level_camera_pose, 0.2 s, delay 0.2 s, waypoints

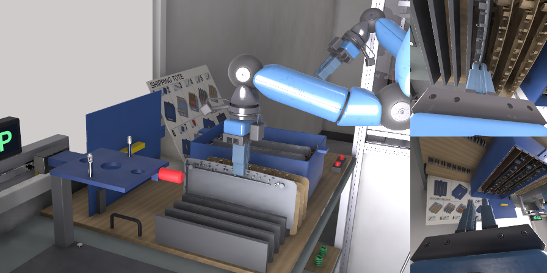R 372 242 1472, -65 75 -12, 18 0 -98, 16. L 94 389 1013, 0 100 1, 50 -1 87, 4. Base. Camera 549, 1 30 95, 100 -3 0
R593560618435575488518500402016 L523597503500600501550499587004 B500500500

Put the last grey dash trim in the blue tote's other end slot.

R593560618435576488517500402016 L523568505474596506554509584000 B500499500
